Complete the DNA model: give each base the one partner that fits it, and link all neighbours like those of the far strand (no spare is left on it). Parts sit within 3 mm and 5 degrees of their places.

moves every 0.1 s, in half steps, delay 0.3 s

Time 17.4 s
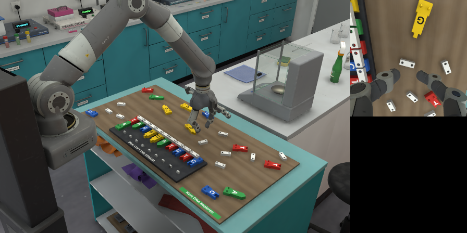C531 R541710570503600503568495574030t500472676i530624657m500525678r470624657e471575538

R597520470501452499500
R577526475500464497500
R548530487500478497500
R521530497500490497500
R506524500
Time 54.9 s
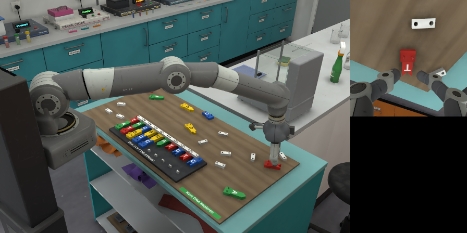C531 R601720532513599501535495593030t500472676i530624657m500526678r470625657e499622513

R500526500
R500522500
R500514500t500505499m500496500
R500508500t500506499m500495500
Rt500506500
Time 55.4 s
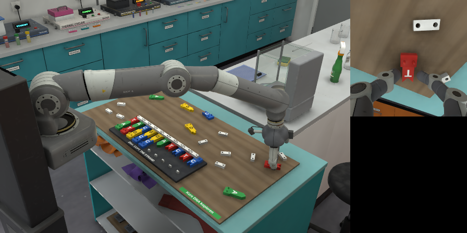C531 R600726531513599501535495593030t500473676i530624657m500526678r470625657e499626513

Rt500505500m500495500
Rt500499500m500499500
Rt500502499i500498502m500495499r500497503
Ri500493506m500496498r500494505
Rt500504499m500495498r500493506
R500496500i500493505
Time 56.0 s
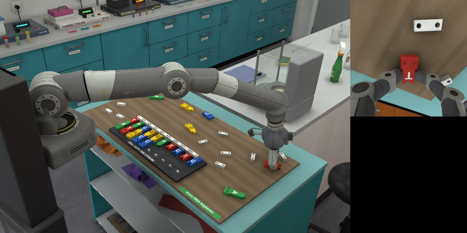C531 R600727531513599501535495593021t500477676i530624657m500522678r470625657e499627513

R500488500i500494504m500496499r500494504
R500472500i500494504
R499458501r500495503
R489446502500498500500i500497502r500496503
R477442504500494500500
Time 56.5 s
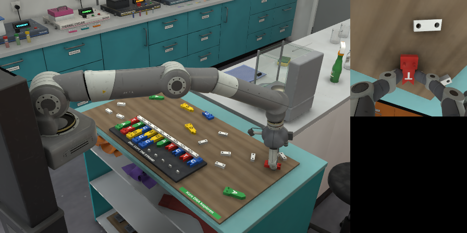C531 R600725531513599501535495593020t500477676i530615665m500521678r470616664e499624513

R457452509500488500500
R440470513499484501500
R427480517499482501500
R411488517501480501500
R398496518501476501500
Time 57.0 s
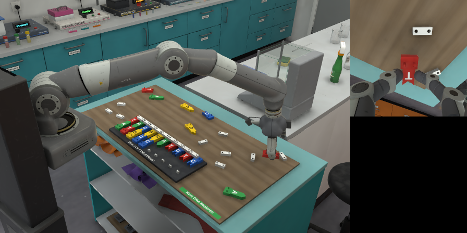C531 R592711533514599502527495596020t500477676i530611667m500521678r470611668e495600514

R385500521499472501500
R377502526499470501500
R369502527500468503500
R368500526500466503500
R370500525500468503500
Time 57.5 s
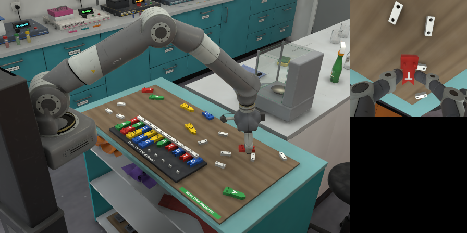C531 R566710539514599505506495600020t500477676i530611667m500521678r470611668e483576513

R368502529500468503500
R369502527500468503500
R370500525499468501500
R371500526499468501500
R369500527500468503500
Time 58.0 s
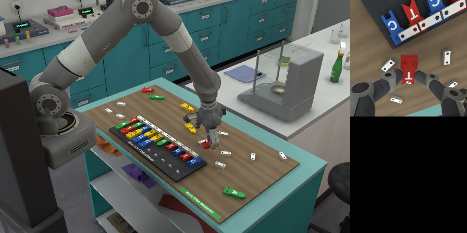C531 R526710547511599509471494596020t500477676i530611667m500521678r470611668e470560513

R374504526500468503500
R378506525500468503500
R394514522499472501500
R417522518499480501500
R445528511500486503500
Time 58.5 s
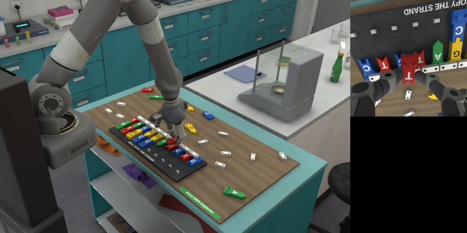C531 R494710554508599511446495584020t500477676i530611667m500521678r470611668e458552518

R474530504
R492524499500498500500
R499516501
R499508501
hold
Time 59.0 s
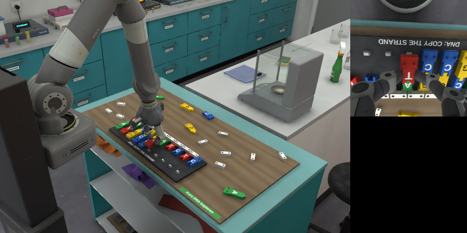C531 R477717557506599512434495575020t500477676i530611667m500521678r470611668e456554527

R501500499
hold
hold
R499502499501500501500
R499506499500502503500
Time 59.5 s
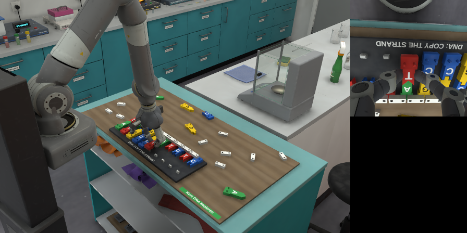C531 R477719557506599512434495575020t500477676i530611667m500521678r470611668e457555527

R501508499
R501508501
R500508500
R500510500
R500512500
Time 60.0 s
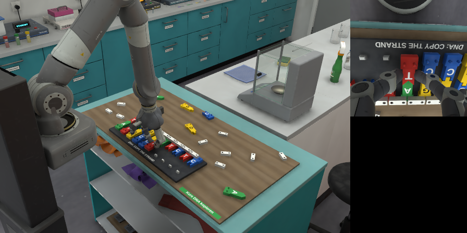C531 R477720557505599512435494576020t500477676i530611667m500521678r470611668e458556528

R500512500
R500508500
R501504501
hold
R500500500
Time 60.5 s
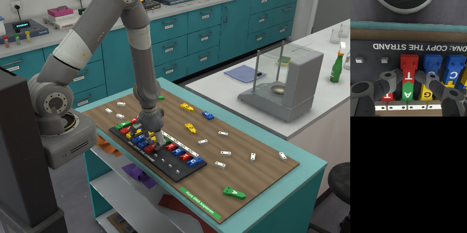C531 R477723557505599512435494576020t500477676i530611667m500521678r470611668e460559530

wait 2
Rt500502499m500497499
Rt500501500m500499500
Rt500499500m500501500
Rt500498500m500502500
Rt500498500
R500502500
R500500500t500497500m500502500
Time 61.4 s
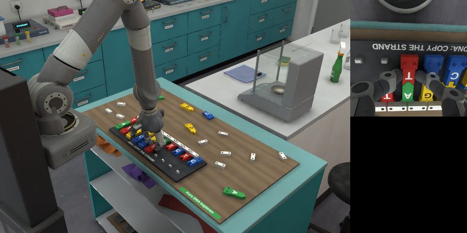C531 R477723557505599512435494576022t500477676i530611667m500522678r470611668e460559530

R500496500
R500488500t500497500m500503500
R500476500i500502499m500501500r500502499
R500464503i500507495m500501500r500508495
R499456511500502500500t500499500i500510493r500510492
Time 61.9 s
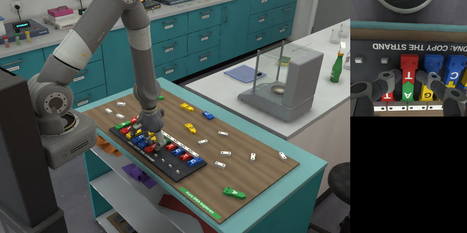C531 R477721557505599512435494576028t500473676i530611667m500525678r470611668e459558529

R498456531500506500500i500509493r500509492
R499464559499514501500i500507494r500507494e463486519
R499476589498520504500r500505496e465500545
R498490609498522504500e469516565
R497498620497524503500i500502499r500501499e473526575
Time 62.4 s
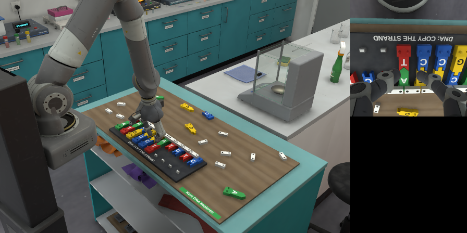C531 R477711567505599511441494580029t500472676i530622659m500525678r470623659e451551527

R497500623499526501500e474532576
R495500624499528501500
R497500626500528503500
R498500625500526503500
R498500622500526503500
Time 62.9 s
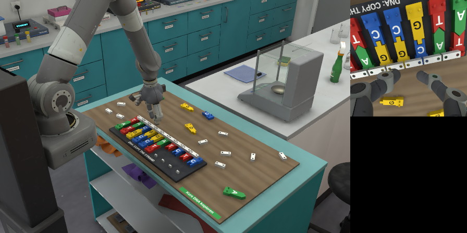C531 R476710600505600507463495593029t500472676i530625657m500525678r470624657e443558546

R497500623500526503500
R495500624501526501500
R500500623501526501500
R500498620503526503500
R500500615503524503500
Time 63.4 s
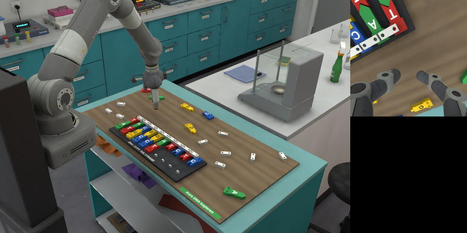C531 R475710631503600505486495599029t500472676i530625657m500525678r470624657e438574565

R498502600501520501500
R497506588503518500500
R499508578504516502500
R503514567504514502500
R504520558503512500500
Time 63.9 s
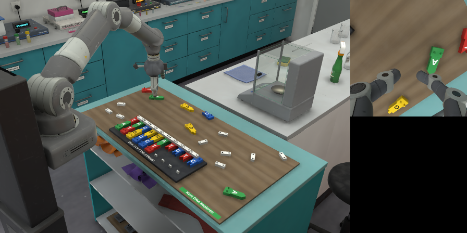C531 R475711661502600504508496600029t500472676i530625657m500525678r470624657e436597578

R500526543503508500500
R498530525503504500500
R502526511
R503520503
R501510501500500500500
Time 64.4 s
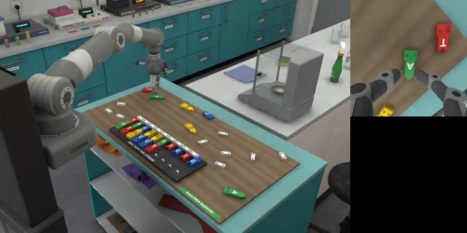C531 R474718675501600505518495598029t500472676i530625657m500525678r470624657e437621583

hold
R500500500
hold
hold
R500506500
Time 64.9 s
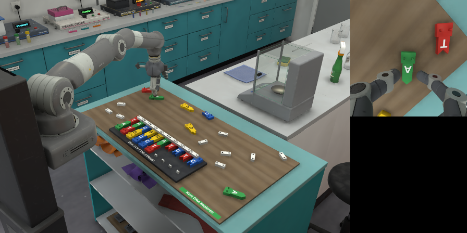C531 R475720675501600505518495598029t500472676i530625657m500525678r470624657e437625583

R500514500500502500500
R500522500
R500526500
R500524500
R500518500t500502500m500498500
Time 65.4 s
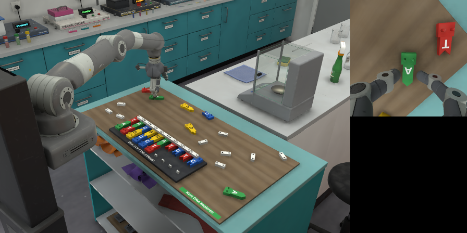C531 R474723675501600505519495598029t500472676i530625657m500525678r470624657e437628583

R501508501t500505500m500495500
R500506500
Rt500505500m500495500
Rt500505500m500495500
R500500500t500501499m500497499
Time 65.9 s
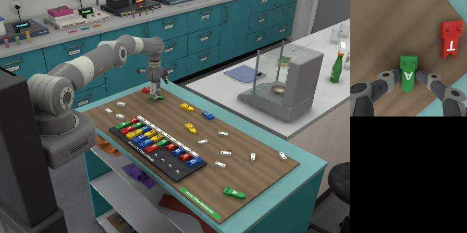C531 R474727675501600505519495598023t500476676i530625657m500522678r470624657e438632583

Rt500502499i500496503m500495498r500495504
Ri500494505r500493506
R500496500t500504499i500493506m500494498r500493506
R500492500i500492506r500494505
R500478500i500493505r500493505
R500462497
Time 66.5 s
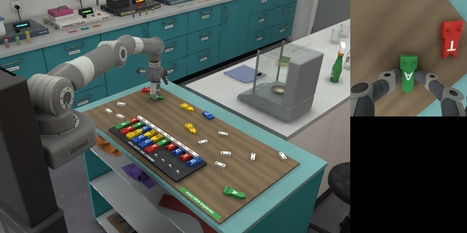C531 R474727675501600505519495598020t500476676i530621660m500520678r470620661e438632583

R501446492500498500500i500496503r500495503
R501440480500496500500
R504450465500492500500
R506466447500488500500
R507476435500488500500
